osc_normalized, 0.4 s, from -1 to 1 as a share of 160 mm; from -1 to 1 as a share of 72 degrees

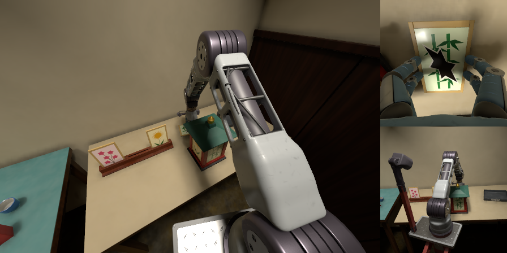R 918 65 795, 0 0 -100, 100 8 0, 86, tips 18 -52 147, 18 50 147, -18 50 147, -18 -54 147. Base. Head -9 43. Camera 286 177 1402, 72 -12 -69, -16 -99 0

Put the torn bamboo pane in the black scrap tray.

[0.103, -0.535, 0.112, 0.000, -0.001, 0.007, -0.12, 0.000, 0.000, 0.000, 0.000, 0.000, 0.000, 0.000, 0.000, 0.000, 0.000, 0.000, 0.000, 0.000, 0.000, 0.000, 0.000, 0.000]
